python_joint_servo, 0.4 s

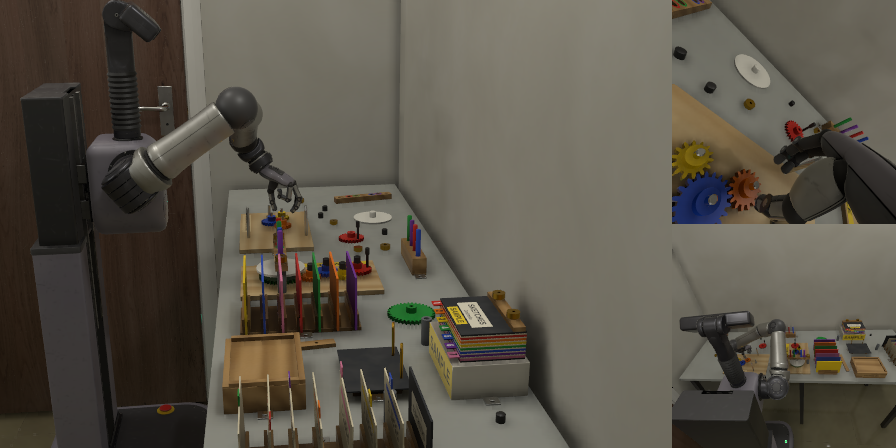R joints 126 4 68 112 86 79 -58, 412 100 72, 0 1 -100, 96 -29 0, 35, tips 13 15 105, 20 63 106, 5 63 106, -8 35 51. Torso joints 600. Base. Camera 302 -1890 655, 12 95 -30, 99 -12 -1
arm.servo_j([2.207, 0.070, 1.186, 1.947, 1.494, 1.372, -1.016])
arm.gripper.move(0.035)
arm.move_thumb(0.013, 0.015, 0.105)
arm.move_index(0.020, 0.063, 0.106)
arm.move_middle(0.005, 0.063, 0.106)
arm.move_ring(-0.008, 0.035, 0.051)
torso.move(0.600)
base.move(0.000, 0.000, 0.000)

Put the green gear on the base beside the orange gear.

arm.servo_j([2.287, 0.399, 1.157, 2.047, 1.490, 1.390, -1.229])
arm.gripper.move(0.038)
arm.move_thumb(0.013, 0.014, 0.105)
arm.move_index(0.020, 0.064, 0.106)
arm.move_middle(0.005, 0.064, 0.106)
arm.move_ring(-0.008, 0.034, 0.054)
